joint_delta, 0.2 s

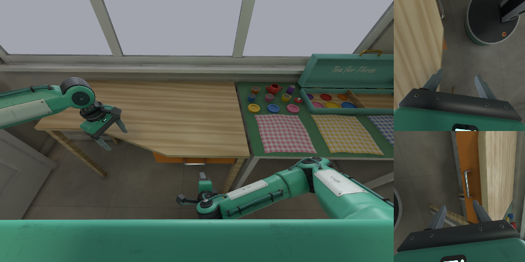R joints 45 23 -109 124 -10 -98 15, 369 -22 727, 72 8 -69, 69 1 72, 66. L joints 89 67 -99 119 92 -78 -64, 475 309 910, -6 -13 -99, -91 42 0, 79. Torso joints 617. Base. Head 0 52. Camera 129 1 1401, 61 0 -79, 0 -100 0

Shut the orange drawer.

R508527504542541509497503 B500500500
